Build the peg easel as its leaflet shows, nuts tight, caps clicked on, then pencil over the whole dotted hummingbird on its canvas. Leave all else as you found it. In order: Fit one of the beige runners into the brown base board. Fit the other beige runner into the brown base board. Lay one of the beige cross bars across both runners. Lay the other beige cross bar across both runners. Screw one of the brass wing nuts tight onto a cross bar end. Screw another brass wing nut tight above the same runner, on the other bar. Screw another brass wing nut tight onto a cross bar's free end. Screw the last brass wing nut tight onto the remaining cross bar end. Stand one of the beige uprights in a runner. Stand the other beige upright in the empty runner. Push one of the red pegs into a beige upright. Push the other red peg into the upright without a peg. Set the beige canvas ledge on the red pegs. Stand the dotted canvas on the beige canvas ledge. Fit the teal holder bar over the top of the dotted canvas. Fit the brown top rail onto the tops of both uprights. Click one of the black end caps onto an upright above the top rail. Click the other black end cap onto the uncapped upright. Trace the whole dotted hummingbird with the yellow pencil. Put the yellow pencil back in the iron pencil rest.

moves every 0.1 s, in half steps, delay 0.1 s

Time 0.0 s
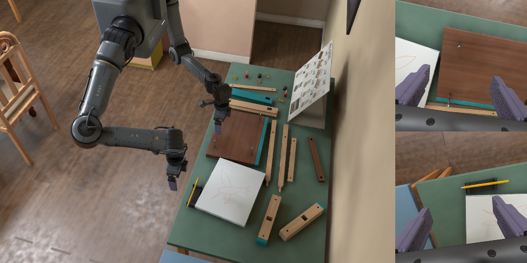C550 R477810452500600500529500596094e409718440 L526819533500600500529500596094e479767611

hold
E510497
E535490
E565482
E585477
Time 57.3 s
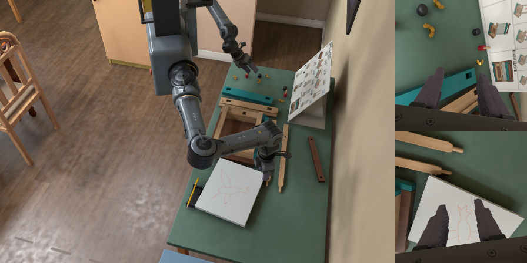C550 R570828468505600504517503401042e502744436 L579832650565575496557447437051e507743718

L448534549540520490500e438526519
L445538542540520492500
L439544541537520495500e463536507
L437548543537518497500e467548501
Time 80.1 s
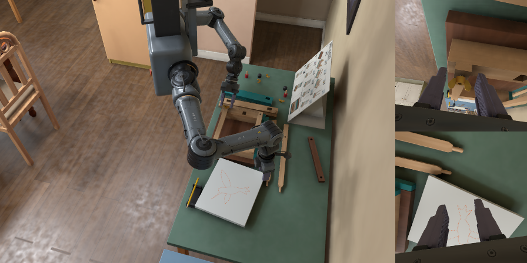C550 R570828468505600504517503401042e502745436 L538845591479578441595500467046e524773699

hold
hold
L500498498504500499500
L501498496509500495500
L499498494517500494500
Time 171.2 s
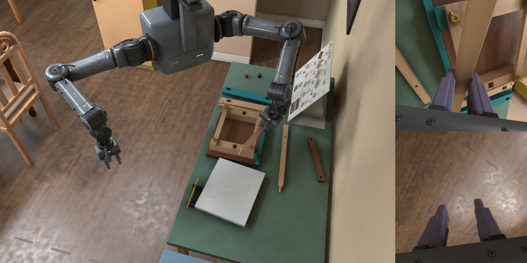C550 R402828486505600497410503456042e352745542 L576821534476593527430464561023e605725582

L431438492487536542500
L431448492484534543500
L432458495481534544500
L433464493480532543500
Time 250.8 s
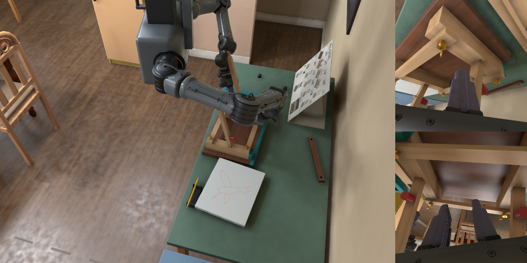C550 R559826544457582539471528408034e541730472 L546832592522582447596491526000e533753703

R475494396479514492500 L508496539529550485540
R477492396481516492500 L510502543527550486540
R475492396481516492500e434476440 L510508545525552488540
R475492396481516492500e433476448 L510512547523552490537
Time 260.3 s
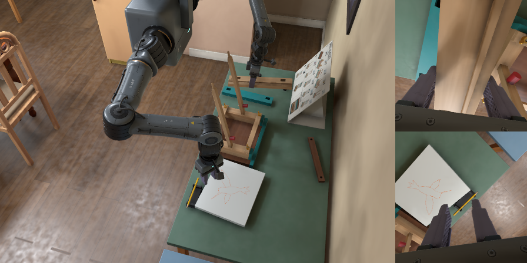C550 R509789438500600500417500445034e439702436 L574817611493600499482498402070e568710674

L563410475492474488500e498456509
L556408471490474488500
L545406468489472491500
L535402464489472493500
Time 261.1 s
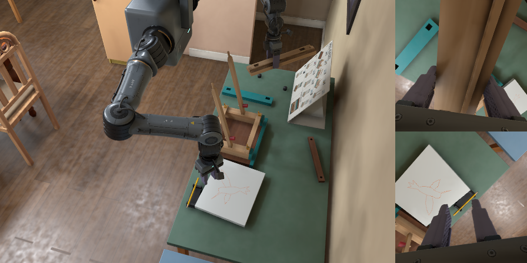C550 R509789438500600500417500445034e439702436 L593776597510598485523483404070e568693676

L474410447489468499500e496420474
L461416447490468501500e495428468
L447426443490468501500e495434464
L439434443492468500500e498442457
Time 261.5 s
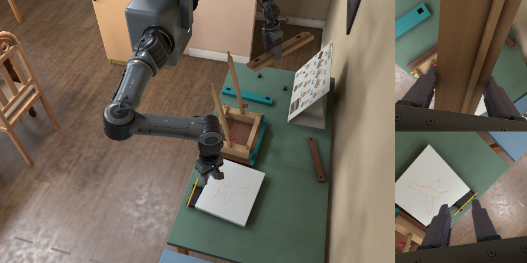C550 R509789438500600500417500445034e439702436 L589758587515597481543476413070e567677671

L427446445492468502500e493438450
L419458445491468505500e492442446
L413470447493470506500e497456440
L407478448493472506500e498466432
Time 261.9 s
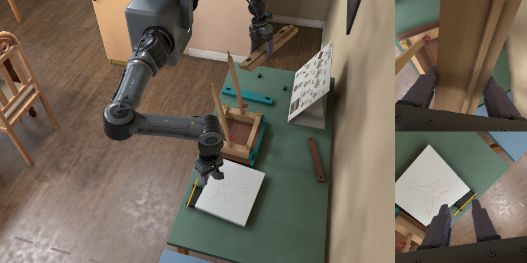C550 R509789438500600500417500445034e439702436 L572744573519596478566471431070e566664660

L405490453493474506500e499472425
L403498456493474506500e496474418
L401508456495476506500e495478407
L401514461495478506500e489482399
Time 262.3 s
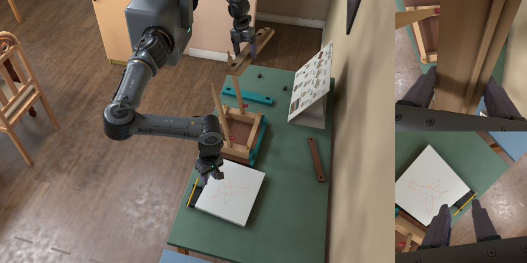C550 R509789438500600500417500445034e439702436 L551742563519595477580471448070e566657644

L404520464495480506500e482486399
L414522469497482503500e479492402
L435518478499486502500e491510421
L460510485499492502500e503524449
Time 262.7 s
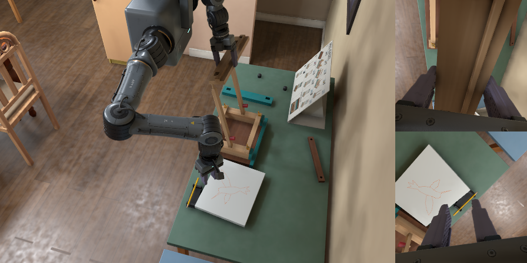C550 R509789438500600500417500445034e439702436 L532745555519595477588473461070e562654622

L483504493
hold
hold
hold
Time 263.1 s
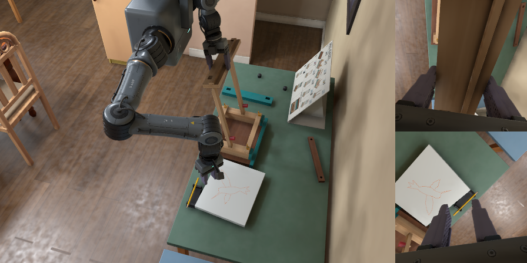C550 R509789438500600500417500445034e439702436 L525748553519595477590473466070e562657615

L500498500
L500500500
L502506499e496494499
L502514499502498501500e495492497
L504520501e494494495
L506524498500500500500e498500494
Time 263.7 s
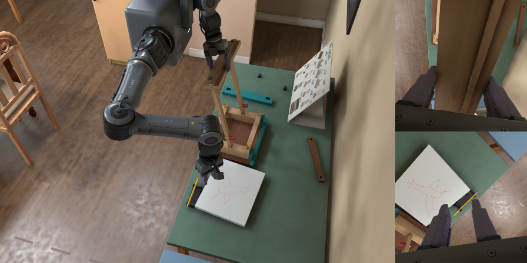C550 R509789438500600500417500445034e439702436 L525749552519595477590474466070e562656614

L508528498e504510493
L508528498e507516489
L508528498e507518488
L508528498e505516488
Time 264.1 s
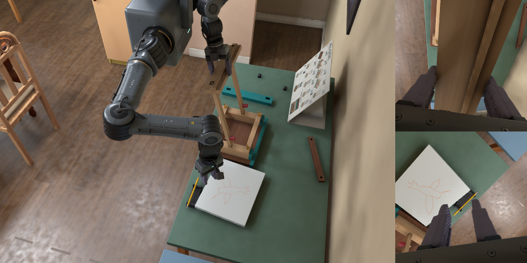C550 R509789438500600500417500445034e439702436 L527755552519596477591474466070e563659613

L508526498
L506520498
L504514499
L502508499
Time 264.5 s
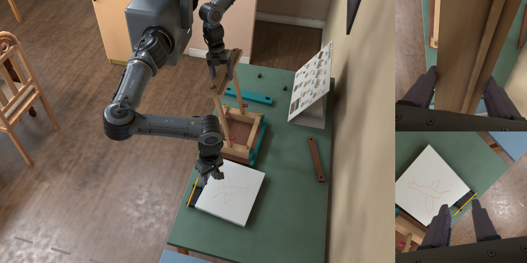C550 R509789438500600500417500445034e439702436 L528761551519596477590474466070e564662611

hold
hold
hold
L502508499
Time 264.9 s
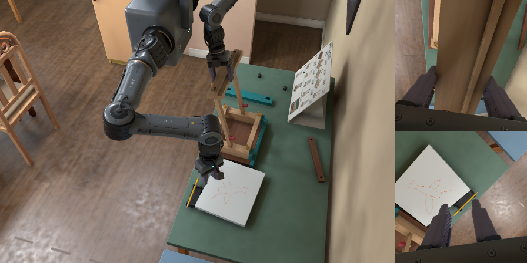C550 R509789438500600500417500445034e439702436 L528763551519596477590474466070e564663610

L506522498
L511542497
L515558495
L517568493
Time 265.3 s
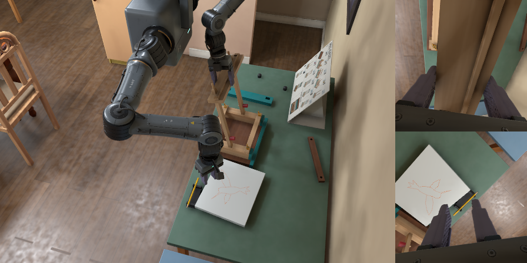C550 R509789438500600500417500445034e439702436 L530770551519596477590474466070e566667609

L517572493e512548484
L519572494e511548486
L519570494e509552487
L519572494e510554493
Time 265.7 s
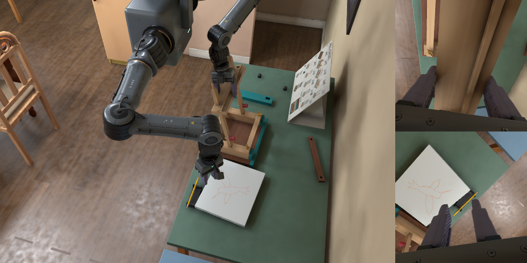C550 R509789438500600500417500445034e439702436 L534786549519596477590474466070e568679605

L519572494e505552490
L517572493e503550491
L517570493e504554493
L519570492e503554497
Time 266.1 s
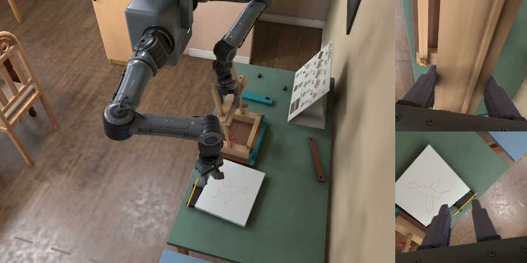C550 R509789438500600500417500445034e439702436 L538802547519596477590474466070e570691603

L519572494e501552498
L517572495e499550496
L517568493
L517562493e500564513
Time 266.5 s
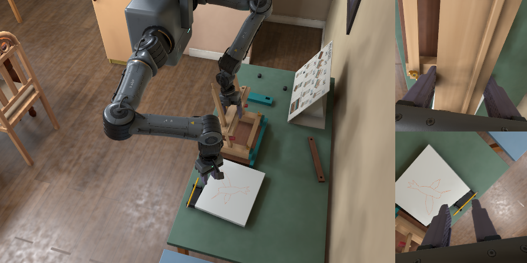C550 R509789438500600500417500445034e439702436 L542818546519596477590474466070e570703603

L513554496e501562518
L510538499e501544516
L507524496e500530513
L503514497e499524511
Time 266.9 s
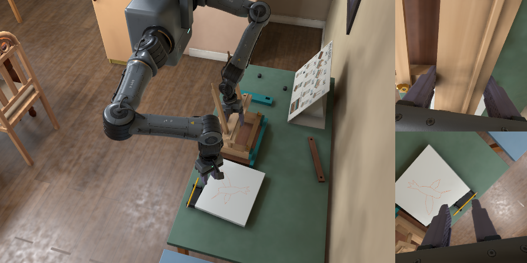C550 R509789438500600500417500445034e439702436 L545829545519596478590474466070e570715606

L502508499e502518512
hold
hold
hold
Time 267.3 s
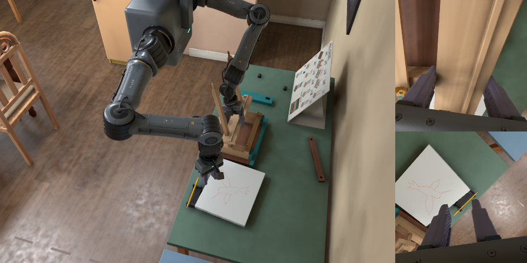C550 R509789438500600500417500445034e439702436 L546831545519596478590474466070e570719608

R508522512500504492500 L500500500500500500515
R515548529501508483500 L500498500
R518568547503512476500 L497486503
R520576554504512472512 L497468505
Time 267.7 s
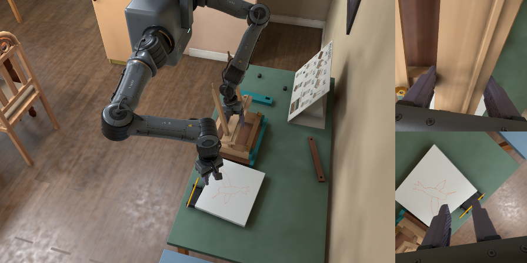C550 R511796442508600500415507448034e437703437 L545831545519596478590474466070e570719608

R515566550505512474500e475506506 L507446502501496502500
R510548541503510476500e480500504 L522432496501490504500
R508538535504508478500e487496504 L546424486500484506500
R506538534504508480500 L564422485501478510500
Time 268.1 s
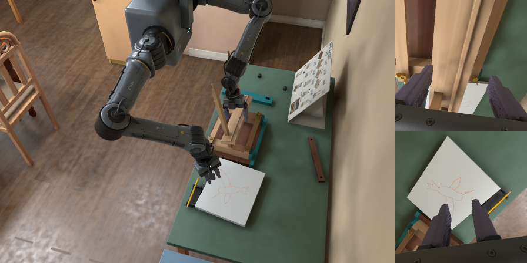C550 R514809452526596502414524456036e433704438 L548818544518596478592476470085e572712610

R506536536504508480500 L573424499503474511500
R505536538505508482500 L574426516503472511500e515448542
R503536539505506482500 L568434540503472511500e513448559
R503534539504506480500 L561442565505472511500
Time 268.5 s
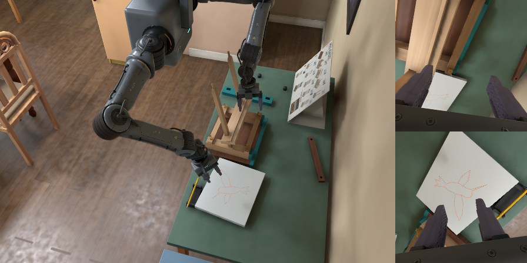C550 R515817460539592503415538462046e432705438 L564801546514598483598484489085e575701618

R499534540506508479500 L550454583505474509500
R497534539506508479500 L543464594502476508500
R499534538506506479500e534520496 L533474603502478508500e500478598
R501534537506506479500e534534496 L528480607504480507500e494480598
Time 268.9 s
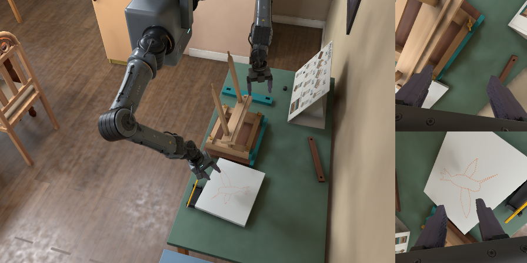C550 R515825468553585504420551468046e436707437 L575792565510599488599491508085e577693636

R499534538506508479500e533544498 L522486608504482507500e486486600
R496534541508508479500e532554503 L516490610504482505500e479490598
R495534539508508479500e529560508 L512492611504484505500
R496532537506506479500e527566513 L510492610503486503500
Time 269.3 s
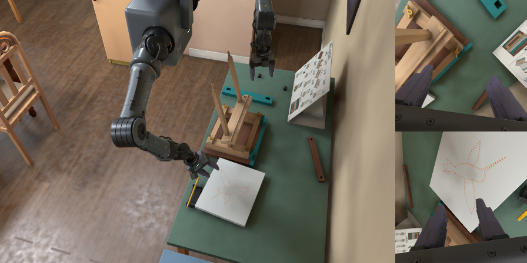C550 R515832477565575506428565476046e444716437 L579789589507599492597495522085e574690659

R494532537506506479500 L508494610503486503500
R494534537508506479500 L506498611503486503500
R494534535508506479500 L504498611504486505500
R493534533508506479500 L504498611503488503500
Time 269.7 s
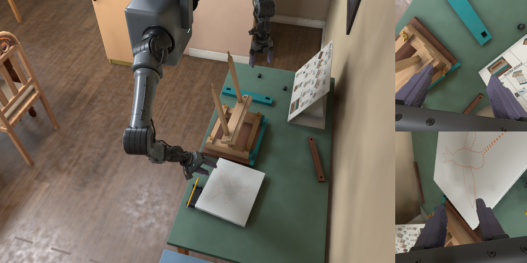C550 R514839484575566507436575482046e449730440 L581788610505600494595497531085e565690681

R491534534508506479500 L502500610503488503500e436506578
R491534534509506481500 L500502613505488503500
R491534534507504481500 L500500611505490503500
R491536532506504479500 L498502611503490503500
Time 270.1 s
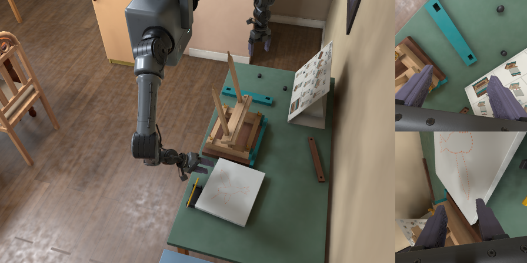C550 R512847492586551507450586491046e452747448 L581787638503600497591499541085e550692699

R489538533508504479500e475570564 L498504611502488501500
R491536532509504481500e461560566 L498502611502488501500
R491522517505504490500e473536542 L497502607502490501500
L496504599502492501500
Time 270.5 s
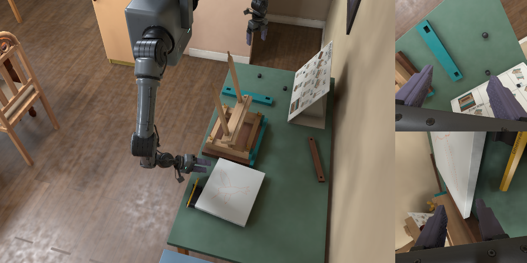C550 R510855499592537508463593497046e448762462 L580788663501600499588500548085e533698712

L498502571502494501500
R501500498 L501500544502496501500
L500500521
L500500506
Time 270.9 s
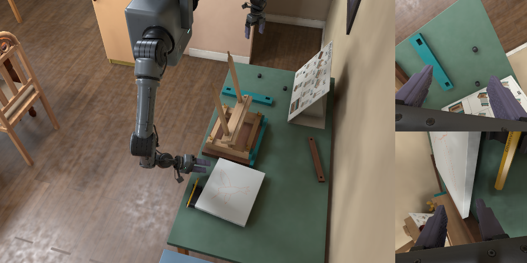C550 R509855499593537507463593497046e447763463 L580788677500600500586500552085e523702717

hold
hold
hold
R509504502
R520508503
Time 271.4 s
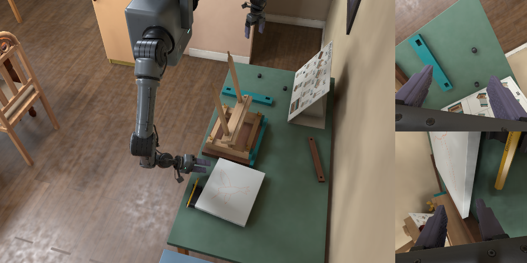C550 R510855499592537507463593497046e447763463 L580788677500600500586500552085e522702717

R535514504
R545520503500498500500
R542518502
R532514503
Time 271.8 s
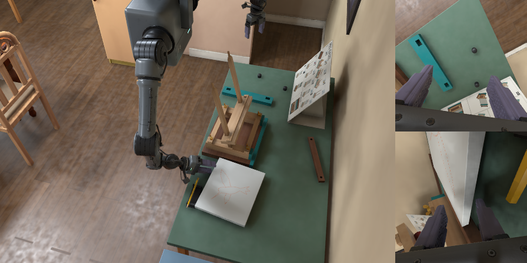C550 R518859500593537508463593497046e450765465 L580788677500600500586500552085e522702717

R520510503
R513504500
hold
hold
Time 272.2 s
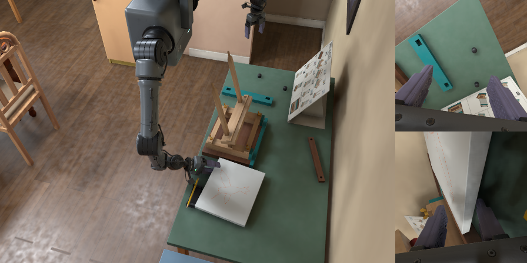C550 R522860500592537508463593497046e452767467 L580788677500600500586500552085e522702717

R500500500500500500460
R500500500500500500460
R500500500500500500460
hold
hold
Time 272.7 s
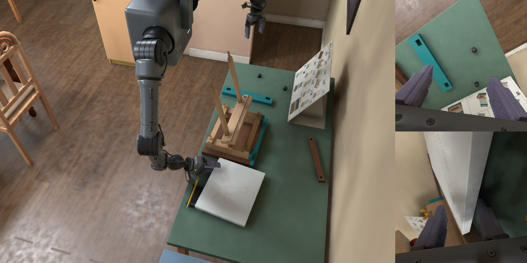C550 R522860500592537508463593497045e452767467 L580788677500600500586500552085e522702717

R500500500500500500462
hold
hold
hold
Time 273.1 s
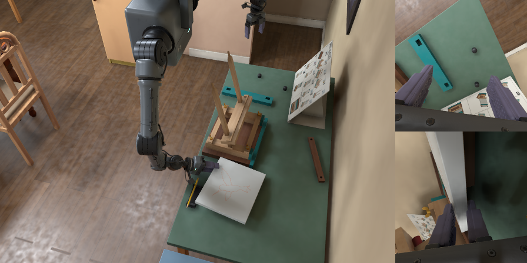C550 R522859500593535509466594497021e452767467 L580788677500600500586500552085e522702717

hold
hold
hold
R499500498500502508500
R499492498499502504500
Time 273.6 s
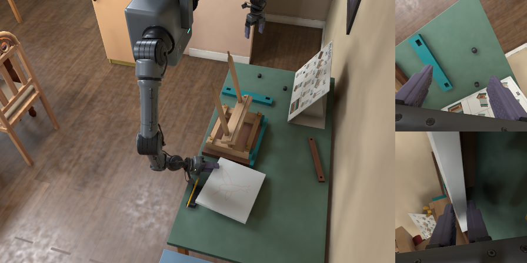C550 R522859500594534509467594497021e452768468 L580788677500600500586500552085e522702717

R498476499501502502500
R496462499501502498500
R492454500503502495500
R487450504502500493500e479480479
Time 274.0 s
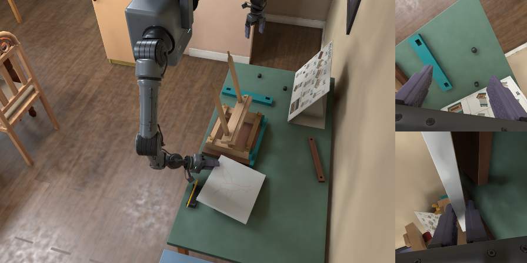C550 R522853500595529508471596497017e451766466 L580788677500600500586500552085e522702717

R492446502501500489500e472480483
R499446498500500487500e472484490
R500460500499500490500e479490494
R498476501498502492500e485496498
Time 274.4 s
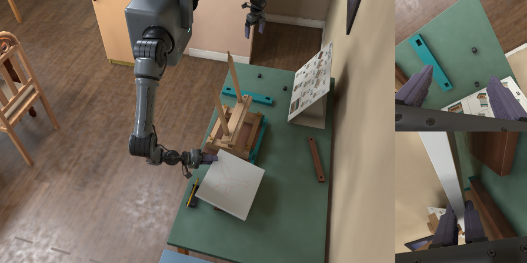C550 R520842501597522509478597499015e445762462 L580788677500600500586500552085e522702717

R500488500
R502494499499500496500
R501498498
R499500498497500497500
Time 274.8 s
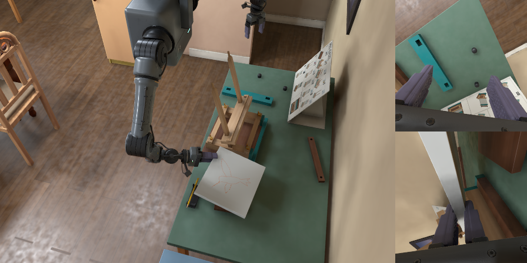C550 R520839501598520508480598499015e444761461 L580788677500600500586500552085e522702717

hold
hold
R512492492e496492495
R526484482e494486487
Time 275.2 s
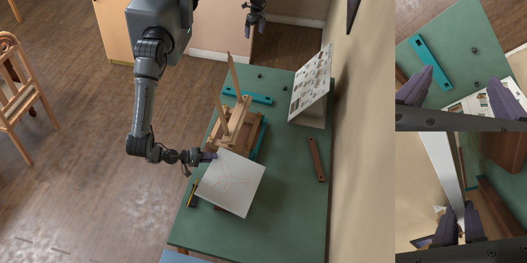C550 R520839501598519508481598499015e443761462 L580788677500600500586500552085e522702717

R546474465e503476476
R563464454
R576454448 L502500499
R579450451
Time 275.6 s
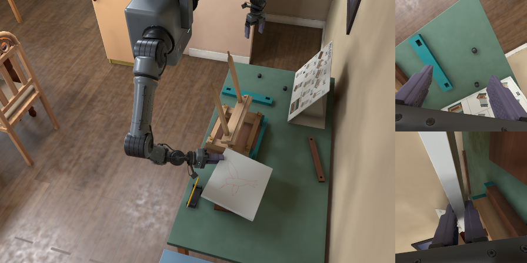C550 R529834494598519508481598499015e444756457 L580788677500600500586500552085e522702717

R579444458495500497500
R579440464
R581436472498498499500
R580434482501494502500
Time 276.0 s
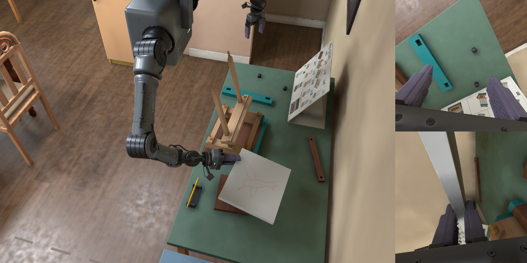C550 R547822485598519508481598498015e449748449 L580788677500600500586500552085e522702717

R577430498505484509500
R570426512507474517500
R562424527509470522500
R554426542508468527500
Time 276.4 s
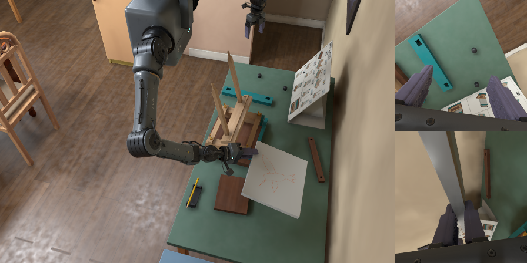C550 R564807484594527521473596501015e453735442 L580788677500600500586500552085e522702717

R544426556506470527500e530446481
R534426565506474527500
R522432575504480528500
R513438584504486528500
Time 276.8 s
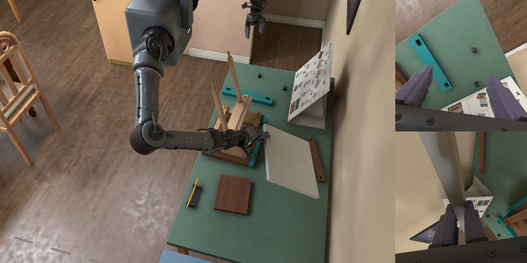C550 R574791496579544543451587499015e459723437 L580788677500600500586500552085e522702717

R502442589502492529500
R494448592502496527500
R488454591501500525500
R482458595503502524500
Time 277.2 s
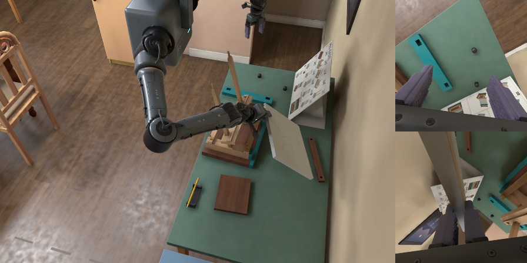C550 R574779515563560549432573499015e470721438 L580788677500600500586500552085e522702717

R474462595503506524500e580496522
R468468595502510522500e583496527
R464474596502514522500e592496535
R460478596502514522500e597496544
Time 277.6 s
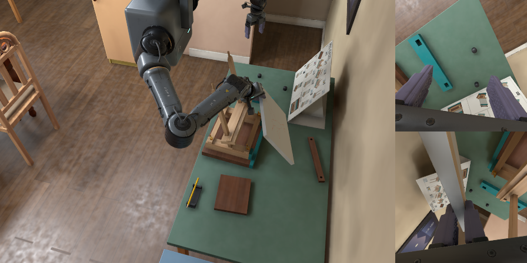C550 R569771535553571547418558505015e488721442 L580788677500600500586500552085e522702717

R455480595504516522500e600488556
R451484594504518522500e603482565
R446490593504518520500e602474576
R444492592503516518500e597464588
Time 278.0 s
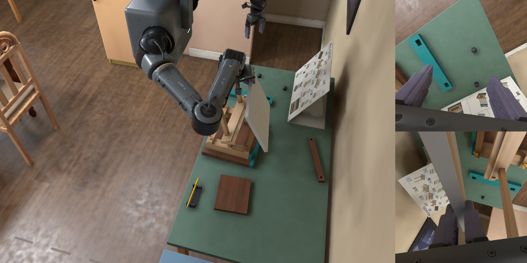C550 R559767556545579542411542518015e510718455 L580788677500600500586500552085e522702717

R443494588503516518500e590442592
R446498579503514516500e574420588 Le498506501
R460500556501510510500e552426570
R472500531500506506500e528456546 Le498508501
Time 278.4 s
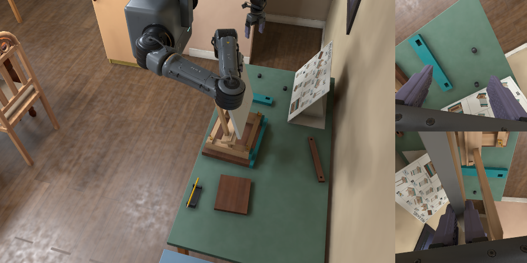C550 R547765575539583540409529530015e529706475 L580788677500600500586500552085e522701717

R488496516e516480525
Re507496508
Le500504500
hold
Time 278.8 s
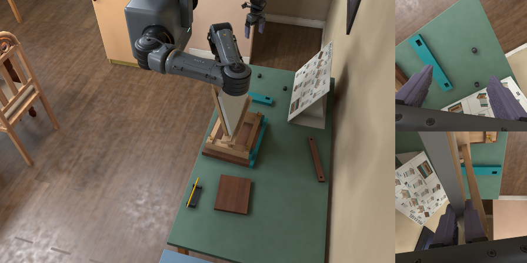C550 R543765579538584539409526533015e533700481 L580788677500600500586500552085e522701717

hold
hold
hold
hold
